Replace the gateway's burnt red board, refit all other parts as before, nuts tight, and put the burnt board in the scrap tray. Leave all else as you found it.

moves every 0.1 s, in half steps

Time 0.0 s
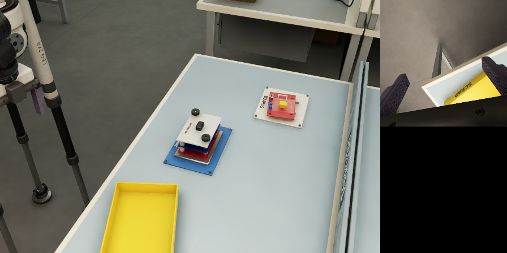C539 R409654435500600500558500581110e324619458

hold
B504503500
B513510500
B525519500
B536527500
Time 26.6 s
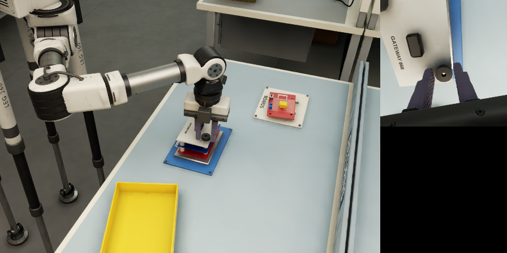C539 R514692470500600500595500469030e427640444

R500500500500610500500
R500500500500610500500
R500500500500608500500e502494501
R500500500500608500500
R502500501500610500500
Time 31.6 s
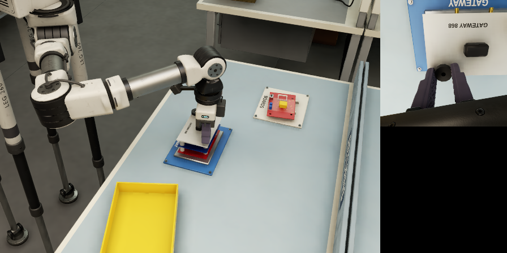C539 R514692470500600500503500600023e428645444

hold
hold
hold
R500500500500500500500
hold
hold
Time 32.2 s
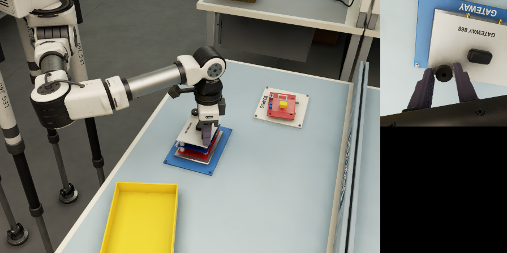C539 R514692469500600500493500600030e428645444

R500500500500546500500
R500500500500590500500
R500500500500608500500
R500500500500610500500
R500500500500610500500
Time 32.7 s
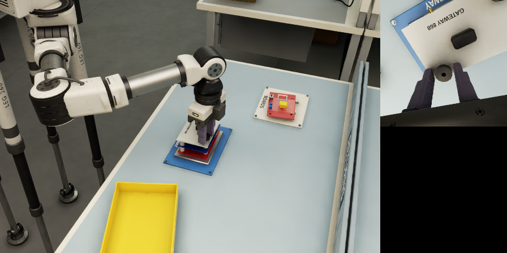C539 R514692469500600500562500579030e428643444

R500500500500608500500e500498500
R500500500500608500500
R500500500500608500500
R500500500500610500500
R500500500500610500500
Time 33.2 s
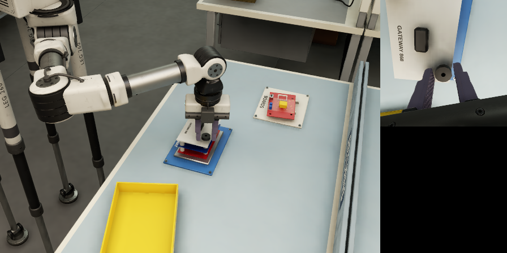C539 R514692469500600500599500489030e427641444

R500500500500608500500
R500500500500608500500
R500500500500610500500
R500500500500610500500
R500498500500608500500
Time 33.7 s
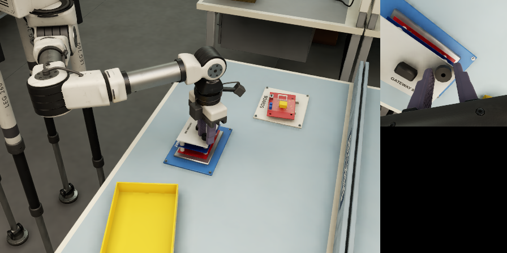C539 R514692469500600500543500410030e427637445

R500498500500608500500e497490501
R500500500500610500500
R500502500500610500500
R500500500499608502500
R499498502499608502500
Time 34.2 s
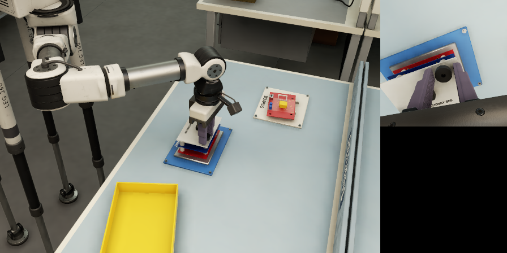C539 R514692469500600500454500411030e427633445

R501500503498608499500
R500500500498610499500
R500500500500610500500
R500500500500608500500e503488504
R500500500500608500500
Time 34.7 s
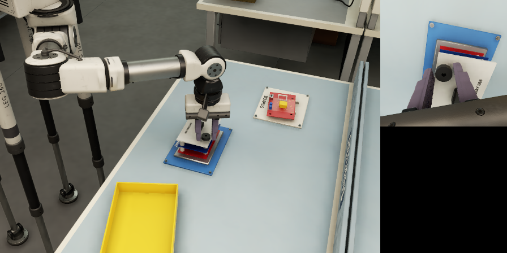C539 R514691470500600500400500502030e427628446

R502500501500610500500
R500500500500610500500
R500500500500602500470
R500500500500570500500
R500500500500534500500
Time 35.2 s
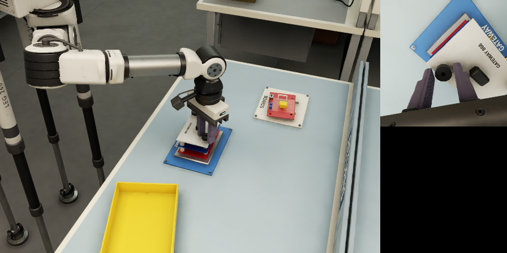C539 R514692470500600500440500580030e427622448

hold
R500498500500494500500
R500498500500454500500
R500498500500412500500
R500498500500394500500
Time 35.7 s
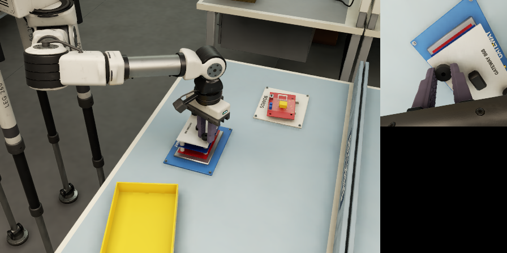C539 R514692470500600500420500560022e427624448

R500498500500392500500
R500498500500390500500
R501498498500390500500e499526493
R501498498500390500500
R501498498500390500500
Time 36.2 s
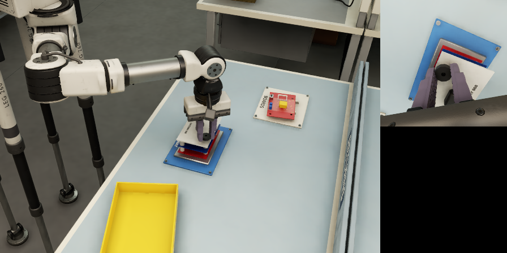C539 R514692470500600500404500472022e427630446

R503498499500390500500
R503496499500390500500
R503496499502390501500
R503496499500390500500
R503496499500390500500e502522496
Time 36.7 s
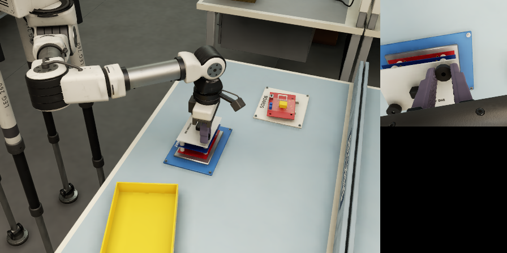C539 R514691470500600499484499401022e427634445

R503496499503390499500
R504496502503390499500
R504496502502390501500
R504496502502390501500
R502496501502390501500
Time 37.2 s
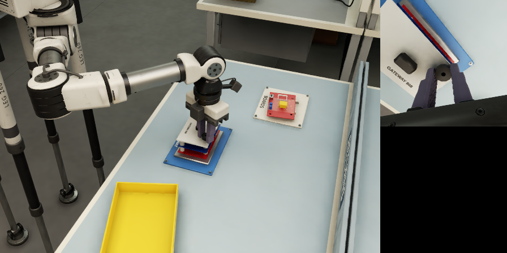C539 R514691469500600499576499435022e427639444

R502496501502388501500
R501494503502388501500
R501494503502390501500
R501494503502390501500
R501494503502390501500
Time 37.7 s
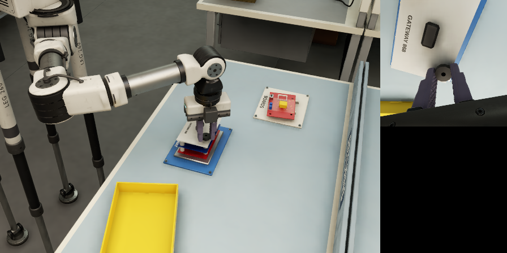C539 R514691469500600500598500522022e427642444

R501494503500390500500e504514500
R499494502500390500500
R499494502502390501500
R499494502500390500500
R499494502500396500500
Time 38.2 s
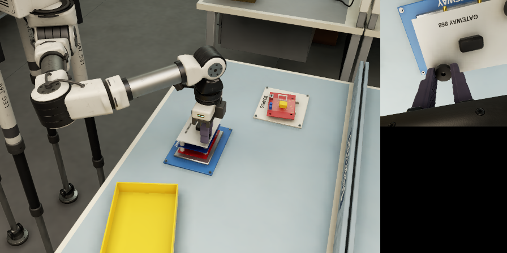C539 R514691470500600500522500598022e428645444

R499494502500436500500
R499494502500476500500
hold
hold
R498494499500502500510
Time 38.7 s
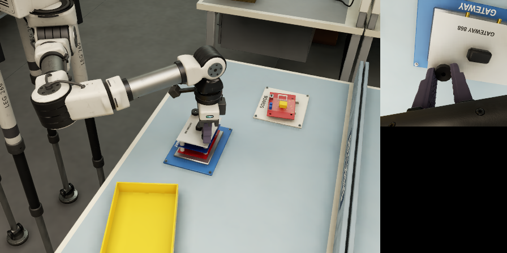C539 R514691470500600500493500600022e428645444

R498496499500508500508
R498496499500544500500
R497496501500584500500
R499496502499604502500
R500500500499606502500e500498500
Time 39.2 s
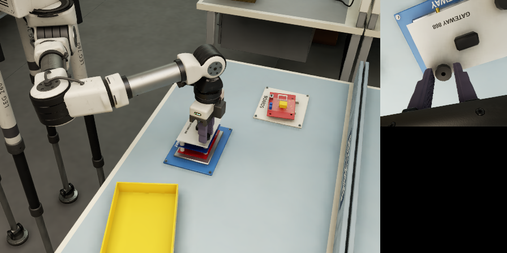C539 R514691470500600500552500585030e428643444

R500502500500606500500
R500502500500606500500
R500502500500608500500
R500502500500608500500
R500500500500606500500
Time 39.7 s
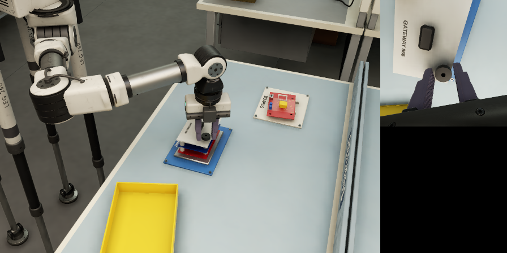C539 R514691470500600500600500503030e428642444

R500500500500606500500
R500500500500606500500
R500500500500600500470
R500500500500568500500
R500500500500534500500
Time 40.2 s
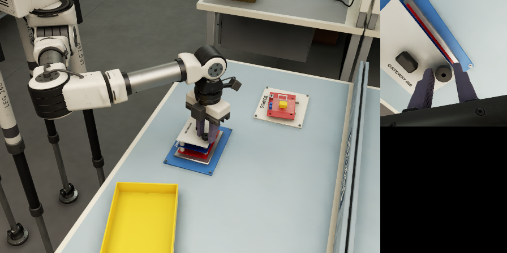C539 R514691470500600500571500430027e427639444

hold
R500500500498496499500
R500500500500456500500
R500500500500414500500
R500500500501394498500e501518498
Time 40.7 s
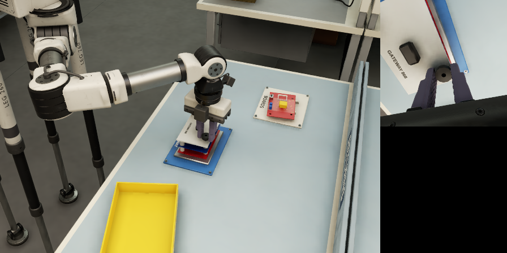C539 R514691470500600500593500463022e428639444

R500498500500390500500
R500498500500390500500
R501498498501392498500
R501498498501392498500
R501496498500390500500
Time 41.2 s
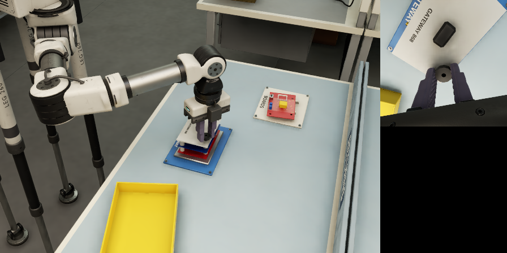C539 R514691470500600500580500560022e428643444

R503496499500390500500
R503496499503392499500
R503496499502392501500e504516500
R503494499502398501500
R502494501503436499500
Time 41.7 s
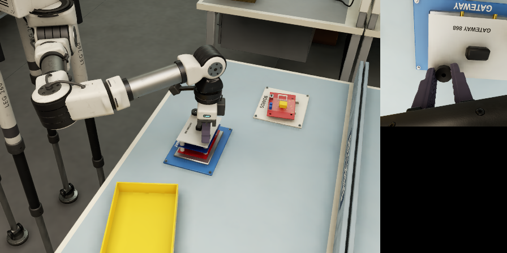C539 R514691470500600499497501600022e428645444

R502494501501476498500
hold
hold
R502496501503502499510
R502496501503508499508
R502498501501544498500
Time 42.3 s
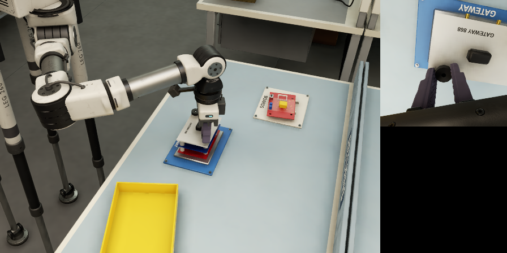C539 R514691470500600500493500600022e428646444

R502498501500586500500
R500500500502604501500
R500500500500606500500
R500502500500606500500
R500502500500608500500
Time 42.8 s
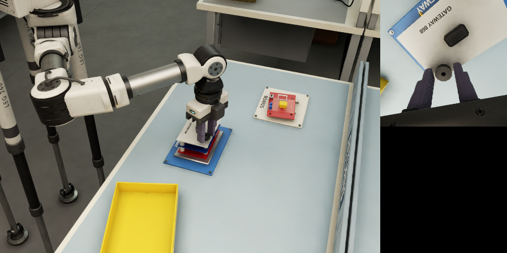C539 R514691470500600500575500567030e428643444

R500500500500608500500
R500500500500606500500
R500500500500606500500
R500500500500606500500e500498500
R500500500498606499500
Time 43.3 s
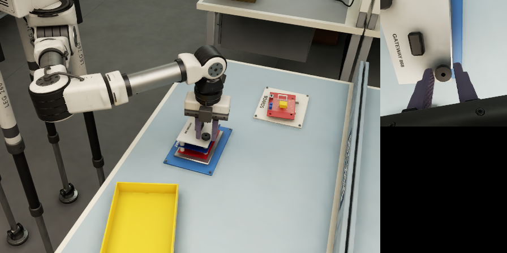C539 R514691470500600500596500473030e428641444

R500502500498600499470
R500500500500570500500
R500500500500534500500
hold
R500500500500494500500
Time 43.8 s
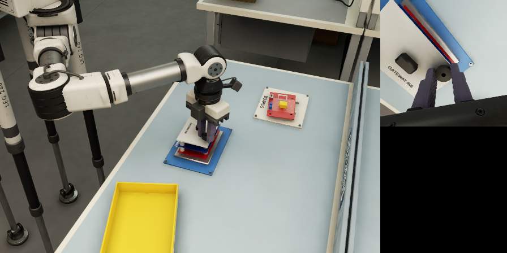C539 R514691470500600500570500428022e427639444

R500500500500456500500
R500500500500414500500
R500500500500394500500
R500498500500392500500
R500498500500392500500
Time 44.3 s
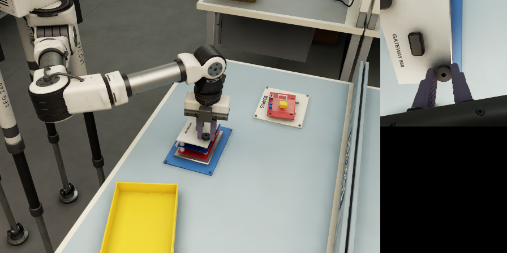C539 R514691470500600500600500493022e428641444

R500498500502390501500
R500500500502390501500
R500500500500392500500e504518500
R500498500500392500500
R500498500500390500500
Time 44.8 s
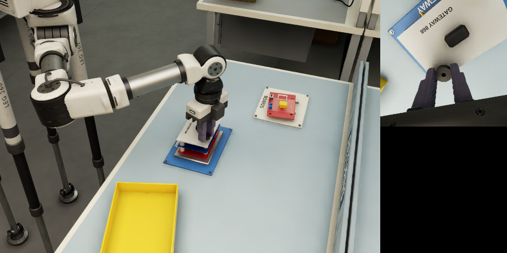C539 R514691470500600500566500575022e428644444

R500498500500390500500
R500498500500398500500
R500500500500436500500
R500500500
hold
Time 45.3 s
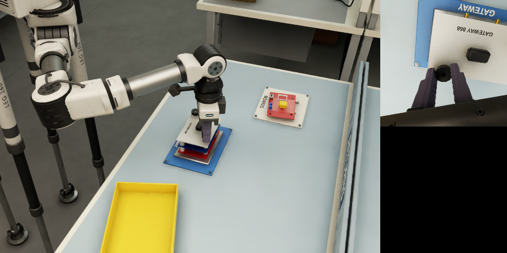C539 R514690470500600500493500600022e428645444

R500500500500500500500
hold
R500498500
R500492500
R501484498
R508484488500506500500
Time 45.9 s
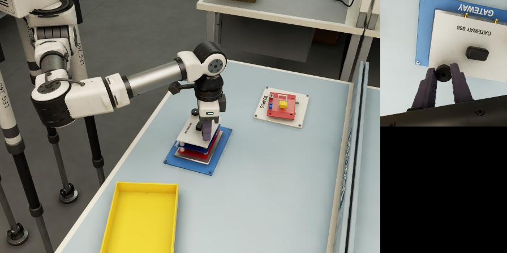C539 R514689470500600500493500600022e428644444

R517492475500512500500
R532514455500518500500
R541538440500524500500
R546558436500526500500
R545568438498526499500
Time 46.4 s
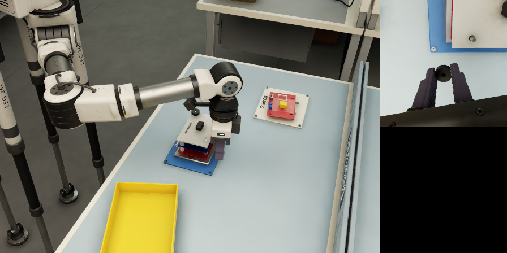C539 R524696455499600500513500599022e434646446

R535568448498522499500
R524562465499516497500
R513550484
R503534495500502500500
R500516500
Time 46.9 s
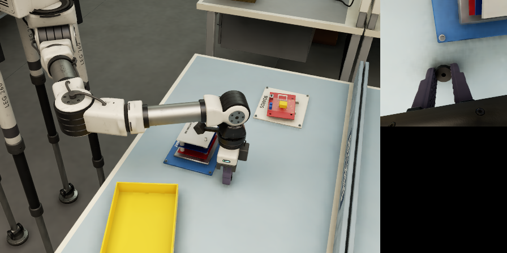C539 R529709449500600500523500597022e438653447

hold
R500506500500500500500
hold
hold
R500504500
R500502500500500500513
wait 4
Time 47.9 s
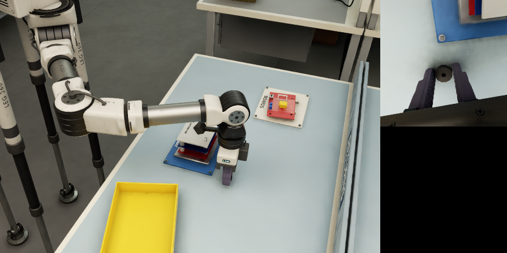C539 R529709449500600500523500597035e438653447

hold
R500496500
R500482500
R499466502500502500500
R494448512500514500500
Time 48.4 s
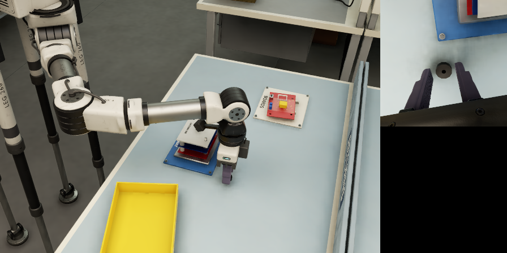C539 R529705449500600500523500597035e438651447

R489438526500528500500
R481440546500534500500e488476496
R473448562500534500500e487482495
R467458573500534500500
R465466579502536501500
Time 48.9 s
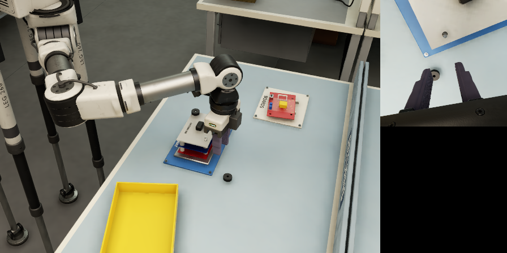C539 R523691463501600499550500586035e434645446

R466474581502536501500
R465480583500534500500
R462484584500534500500
R463486582502534501500
R467488578502536501500
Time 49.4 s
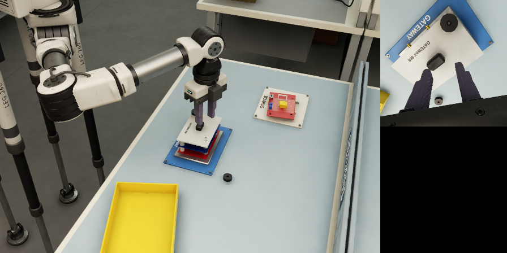C539 R514686483501600499573500568035e432641445

R471492571502536501500
R477496554502534501500
R484498537500540500500
R493498519500566500500
R498500508502594501500
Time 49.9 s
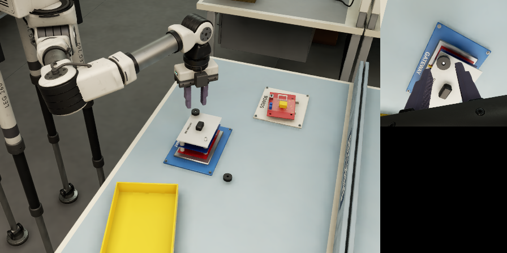C539 R507684498500600499596500528035e433637446

R500500500502608501500
R501500498500612500500e495480502
R500500500500612500500
R500500500500612500500
R500500500500612500500
